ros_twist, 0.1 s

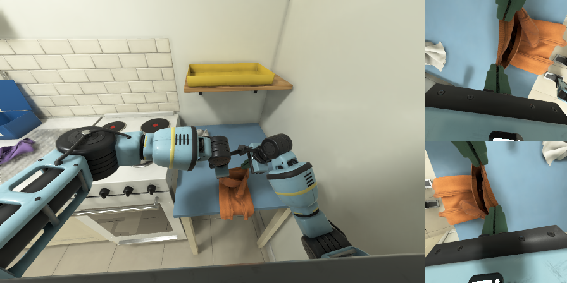R 505 -165 959, 35 29 -89, 92 4 38, 2. L 493 -67 958, 38 -15 -91, -93 -3 -38, 3. Base. Head -3 40. Camera 102 -4 1448, 76 -4 -64, -5 -100 0

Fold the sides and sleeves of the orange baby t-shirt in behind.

right_twist: {linear: {x: 0.063, y: 0.001, z: 0.032}, angular: {x: 0.00, y: 0.09, z: -0.01}}
right_gripper: {position: 0.000}
left_twist: {linear: {x: 0.070, y: 0.005, z: 0.026}, angular: {x: 0.07, y: 0.21, z: 0.06}}
left_gripper: {position: 0.000}
cmd_vel: {linear: {x: 0.000, y: 0.000}, angular: {z: 0.00}}
head: {pan: 0.00, tilt: 0.00}
